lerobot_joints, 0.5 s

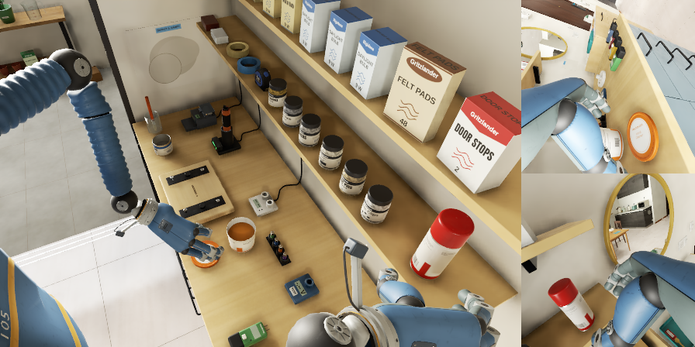R joints 133 43 39 111 43 47 -19, 843 -287 1474, 59 48 -65, 63 -78 0, 99, tips 26 12 198, 42 138 200, 11 137 199, -19 65 106. L joints 92 44 19 112 -51 47 -86, 570 311 978, 63 14 -77, -31 95 -8, 132, tips 27 4 198, 42 -153 200, 11 -154 200, -18 -65 106. Torso joints 600. Camera 454 -408 2079, 30 62 -73, 90 -43 0
{"right_j1.pos": 132.9, "right_j2.pos": 43.2, "right_j3.pos": 38.7, "right_j4.pos": 110.6, "right_j5.pos": 42.9, "right_j6.pos": 47.0, "right_j7.pos": -18.7, "right_grip.pos": 65, "right_thumb_x.pos": 26.5, "right_thumb_y.pos": 12.4, "right_thumb_z.pos": 198.2, "right_index_x.pos": 41.5, "right_index_y.pos": 137.8, "right_index_z.pos": 199.9, "right_middle_x.pos": 11.5, "right_middle_y.pos": 137.4, "right_middle_z.pos": 199.5, "right_ring_x.pos": -18.6, "right_ring_y.pos": 64.8, "right_ring_z.pos": 106.1, "left_j1.pos": 92.1, "left_j2.pos": 44.2, "left_j3.pos": 18.7, "left_j4.pos": 112.4, "left_j5.pos": -51.1, "left_j6.pos": 47.0, "left_j7.pos": -85.6, "left_grip.pos": 86, "left_thumb_x.pos": 26.6, "left_thumb_y.pos": 4.1, "left_thumb_z.pos": 197.8, "left_index_x.pos": 41.7, "left_index_y.pos": -153.3, "left_index_z.pos": 200.1, "left_middle_x.pos": 10.9, "left_middle_y.pos": -153.9, "left_middle_z.pos": 199.5, "left_ring_x.pos": -18.3, "left_ring_y.pos": -64.5, "left_ring_z.pos": 106.3, "t1.pos": 600.1}

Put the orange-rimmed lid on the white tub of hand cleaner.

{"right_j1.pos": 132.9, "right_j2.pos": 43.2, "right_j3.pos": 38.7, "right_j4.pos": 110.6, "right_j5.pos": 42.9, "right_j6.pos": 46.9, "right_j7.pos": -18.7, "right_grip.pos": 65, "right_thumb_x.pos": 26.6, "right_thumb_y.pos": 12.0, "right_thumb_z.pos": 198.2, "right_index_x.pos": 41.5, "right_index_y.pos": 138.1, "right_index_z.pos": 199.9, "right_middle_x.pos": 11.4, "right_middle_y.pos": 137.6, "right_middle_z.pos": 199.5, "right_ring_x.pos": -18.6, "right_ring_y.pos": 64.8, "right_ring_z.pos": 106.2, "left_j1.pos": 78.1, "left_j2.pos": 40.9, "left_j3.pos": 22.1, "left_j4.pos": 106.0, "left_j5.pos": -55.3, "left_j6.pos": 65.2, "left_j7.pos": -93.4, "left_grip.pos": 83, "left_thumb_x.pos": 26.7, "left_thumb_y.pos": 1.6, "left_thumb_z.pos": 197.8, "left_index_x.pos": 41.5, "left_index_y.pos": -151.3, "left_index_z.pos": 199.7, "left_middle_x.pos": 10.9, "left_middle_y.pos": -151.1, "left_middle_z.pos": 199.5, "left_ring_x.pos": -18.3, "left_ring_y.pos": -64.7, "left_ring_z.pos": 106.9, "t1.pos": 600.0}
